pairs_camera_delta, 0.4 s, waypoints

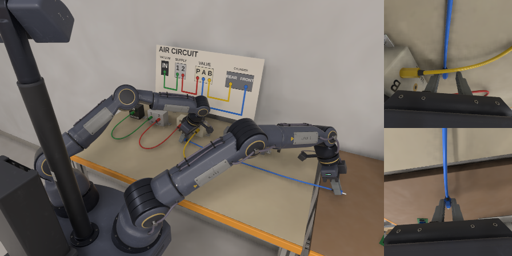R 523 220 934, 39 87 29, 51 -47 72, 14. L -38 49 1254, -34 64 69, -58 43 -69, 36. Base. Camera 728, -1 -85 -53

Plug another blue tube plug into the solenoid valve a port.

R: position x=+0 y=+0 z=+0 grip=-14 | L: position x=-2 y=+4 z=+4 rotation rx=+0.0 ry=+0.4 rz=-0.2 | base forward=+0 left=+0 turn_left=+0.0
